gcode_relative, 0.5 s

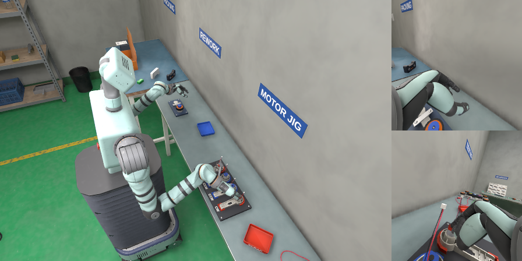R 459 -390 57, 62 -18 -76, 6 -96 28, 0, tips 18 37 68, 14 46 106, 5 37 62. L 488 337 161, 69 -40 -61, -50 -87 0, 18, tips 13 -18 105, 12 -61 106, 5 -36 62. Base. Camera 33 -860 1080, 28 65 -70, 92 -40 0

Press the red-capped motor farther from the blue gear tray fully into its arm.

T1 G91 G1 X0.9 Y0.3 Z-2.6
T1 M100 (index) 1.1 -4.3 -1.4
T2 G91 G1 X0.3 Y-0.3 Z-0.1 A0.0 B0.0 C0.0 S17.9
